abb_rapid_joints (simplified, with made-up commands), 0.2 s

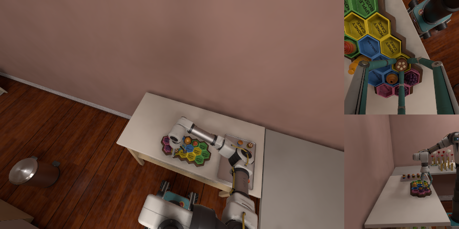R joints 65 10 -80 98 -115 98 144, 381 115 48, 0 0 -100, -50 87 0, 33, tips 0 -24 199, 21 12 199, -19 11 199. Torso joints 377. Base. Camera 62 20 1087, 48 18 -86, 35 -94 0
MoveAbsJ [65.3,10.3,-79.6,97.9,-115.0,98.3,143.7], v10, fine, tool0;
g_MoveTo 33.2;
Set_thumb [0.0,-23.5,198.9];
Set_index [20.5,12.0,198.6];
Set_middle [-18.9,10.7,199.4];
Set_torso [377.3];
Set_base [0.0,0.0,0.0];

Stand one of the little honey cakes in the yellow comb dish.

MoveAbsJ [65.5,10.3,-79.5,98.2,-114.7,98.6,143.8], v10, fine, tool0;
g_MoveTo 36.7;
Set_thumb [0.0,-26.0,198.9];
Set_index [23.0,13.1,198.6];
Set_middle [-19.7,11.0,199.2];
Set_base [-0.1,0.1,0.0];
